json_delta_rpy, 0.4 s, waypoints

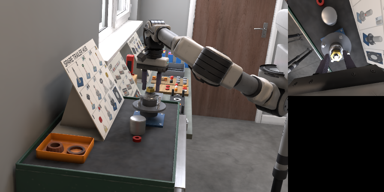R 677 -87 135, 0 0 -100, 98 -21 0, 42. Base. Camera 582 1265 567, 8 -94 -33, -99 -11 7

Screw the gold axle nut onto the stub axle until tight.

{"arm": {"position": {"x": 0.1, "y": -0.2, "z": 0.4}, "rotation": {"roll": 0.0, "pitch": -0.1, "yaw": 10.3}, "grip": 0.00}, "base": {"forward": -0.1, "left": 0.0, "turn_left": 0.0}}
